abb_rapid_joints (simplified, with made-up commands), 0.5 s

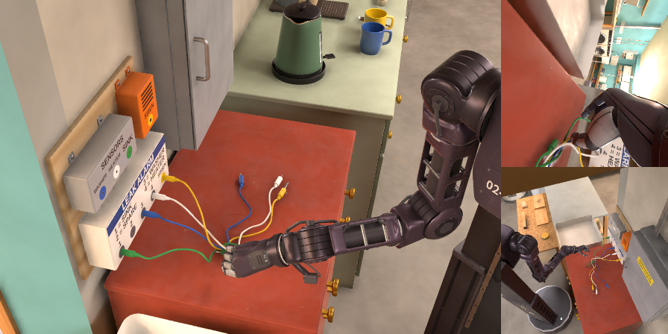R joints -11 -3 21 109 -37 -48 -20, 363 -393 58, -9 -79 -60, 99 -11 0, 17, tips 13 19 105, 12 60 105, 5 37 62, -8 34 56, -18 33 50. Torso joints 888. Base. Camera 840 211 991, -49 -57 -66, -76 65 0
MoveAbsJ [-11.2,-2.7,20.6,109.1,-37.5,-48.0,-20.3], v10, fine, tool0;
g_MoveTo 16.8;
Set_thumb [12.8,19.0,104.5];
Set_index [12.4,60.0,105.4];
Set_middle [5.3,36.7,62.0];
Set_ring [-8.3,33.7,55.7];
Set_little [-17.7,33.2,49.5];
Set_torso [888.3];
Set_base [0.0,0.0,0.0];

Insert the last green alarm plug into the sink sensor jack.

MoveAbsJ [-22.8,11.7,15.4,112.5,-23.7,-42.7,-18.3], v150, fine, tool0;
g_MoveTo 16.5;
Set_thumb [12.7,19.2,104.5];
Set_index [12.3,59.5,105.3];
Set_middle [5.3,36.9,61.5];
Set_little [-18.3,33.1,49.1];
Set_torso [887.4];
